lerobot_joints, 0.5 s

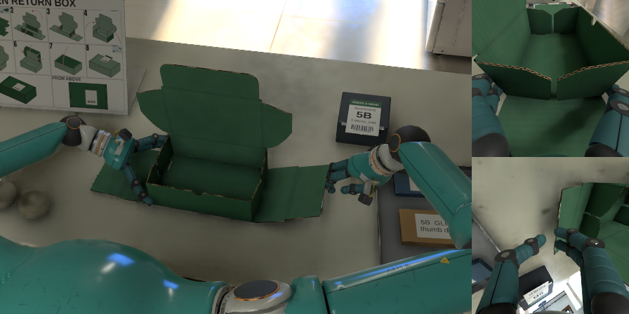R joints 79 90 -61 99 117 -56 -74, 537 -298 89, 18 49 -85, -10 87 48, 12, tips 0 -15 145, 12 14 147, -12 14 147. L joints 66 59 -50 79 138 -55 -3, 549 115 25, 2 -91 -42, -100 1 -7, 126, tips 0 91 134, 12 -84 138, -12 -80 141. Torso joints 381. Base. Camera -245 -333 1061, 63 21 -75, 25 -97 -6
{"right_j1.pos": 79.3, "right_j2.pos": 90.4, "right_j3.pos": -61.0, "right_j4.pos": 98.7, "right_j5.pos": 117.3, "right_j6.pos": -55.6, "right_j7.pos": -74.1, "right_grip.pos": 10, "right_thumb_x.pos": 0.0, "right_thumb_y.pos": -15.4, "right_thumb_z.pos": 145.2, "right_index_x.pos": 11.5, "right_index_y.pos": 14.0, "right_index_z.pos": 146.6, "right_middle_x.pos": -11.5, "right_middle_y.pos": 14.4, "right_middle_z.pos": 146.6, "left_j1.pos": 66.2, "left_j2.pos": 59.2, "left_j3.pos": -50.0, "left_j4.pos": 79.4, "left_j5.pos": 137.6, "left_j6.pos": -55.0, "left_j7.pos": -2.7, "left_grip.pos": 100, "left_thumb_x.pos": 0.0, "left_thumb_y.pos": 91.4, "left_thumb_z.pos": 134.4, "left_index_x.pos": 11.5, "left_index_y.pos": -83.9, "left_index_z.pos": 138.5, "left_middle_x.pos": -11.5, "left_middle_y.pos": -80.4, "left_middle_z.pos": 141.4, "t1.pos": 380.5, "forward.pos": 0.0, "left.pos": 0.0, "turn_left.pos": 0.0}

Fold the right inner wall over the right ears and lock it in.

{"right_j1.pos": 71.0, "right_j2.pos": 86.5, "right_j3.pos": -59.5, "right_j4.pos": 92.2, "right_j5.pos": 124.8, "right_j6.pos": -52.0, "right_j7.pos": -87.0, "right_grip.pos": 10, "right_thumb_x.pos": 0.0, "right_thumb_y.pos": -15.6, "right_thumb_z.pos": 146.0, "right_index_x.pos": 11.5, "right_index_y.pos": 14.3, "right_index_z.pos": 146.7, "right_middle_x.pos": -11.5, "right_middle_y.pos": 14.7, "right_middle_z.pos": 146.8, "left_j1.pos": 66.3, "left_j2.pos": 58.9, "left_j3.pos": -50.3, "left_j4.pos": 78.7, "left_j5.pos": 137.8, "left_j6.pos": -55.6, "left_j7.pos": -2.3, "left_grip.pos": 100, "left_thumb_x.pos": 0.0, "left_thumb_y.pos": 72.0, "left_thumb_z.pos": 143.6, "left_index_x.pos": 11.5, "left_index_y.pos": -80.0, "left_index_z.pos": 140.6, "left_middle_x.pos": -11.5, "left_middle_y.pos": -50.8, "left_middle_z.pos": 149.3, "t1.pos": 380.3, "forward.pos": 0.1, "left.pos": 0.0, "turn_left.pos": 0.0}
